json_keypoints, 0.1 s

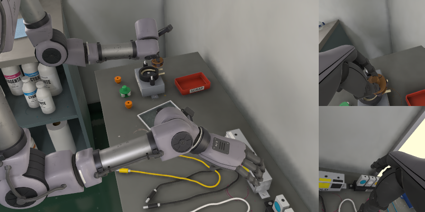R 494 -219 184, 30 -2 -95, 84 -47 27, 96, tips 15 -12 123, 26 105 124, 5 106 125, -16 106 122, -40 102 103. L 445 408 148, 30 6 -95, 20 -98 0, 5, tips 13 -31 124, 21 -57 125, 5 -45 63, -12 -43 56, -28 -40 51. Base. Camera 207 -662 838, 16 73 -66, 97 -26 -5
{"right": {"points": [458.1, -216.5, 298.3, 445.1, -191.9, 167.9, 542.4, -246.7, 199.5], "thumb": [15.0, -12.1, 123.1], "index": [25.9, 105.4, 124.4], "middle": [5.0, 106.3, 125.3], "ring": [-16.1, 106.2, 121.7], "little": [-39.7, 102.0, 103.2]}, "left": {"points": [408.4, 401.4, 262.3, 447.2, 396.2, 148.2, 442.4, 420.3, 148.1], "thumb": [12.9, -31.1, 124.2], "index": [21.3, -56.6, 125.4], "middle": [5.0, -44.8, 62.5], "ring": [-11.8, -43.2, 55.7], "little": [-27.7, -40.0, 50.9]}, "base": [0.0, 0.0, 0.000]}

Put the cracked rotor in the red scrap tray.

{"right": {"points": [458.2, -216.7, 298.4, 445.1, -192.1, 168.1, 542.4, -246.9, 199.6]}, "left": {"points": [456.6, 387.0, 263.3, 493.9, 377.7, 149.2, 493.3, 397.7, 149.1], "thumb": [19.1, -56.3, 115.1], "index": [19.3, -32.5, 113.3], "middle": [5.0, -44.6, 63.2], "ring": [-11.6, -43.3, 55.7], "little": [-27.5, -40.0, 50.9]}}
